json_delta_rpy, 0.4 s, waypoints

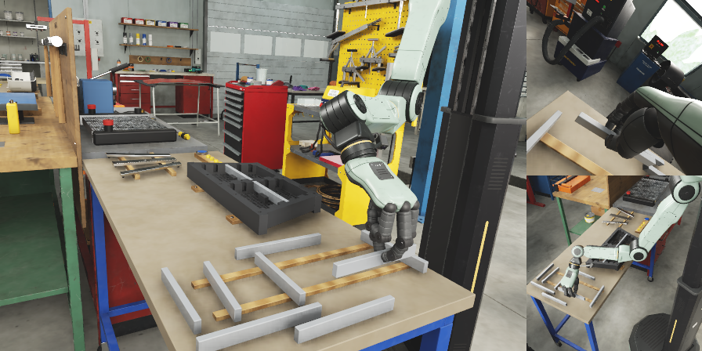R 360 519 81, -2 5 -100, -38 92 6, 7, tips 19 42 148, 31 67 150, 8 69 149, -13 49 75. Base. Camera 667 1161 398, -12 -95 -28, -99 11 5

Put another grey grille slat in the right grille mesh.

{"arm": {"position": {"x": 39.5, "y": -80.2, "z": 30.0}, "rotation": {"roll": -0.3, "pitch": 0.1, "yaw": -13.1}, "grip": 0.00, "thumb": {"thumb_x": 2.2, "thumb_y": 18.1, "thumb_z": -5.9}, "index": {"index_x": -2.1, "index_y": -8.9, "index_z": -3.3}, "middle": {"middle_x": -0.6, "middle_y": -8.4, "middle_z": -3.9}, "ring": {"ring_x": 0.0, "ring_y": 1.0, "ring_z": -4.1}}}
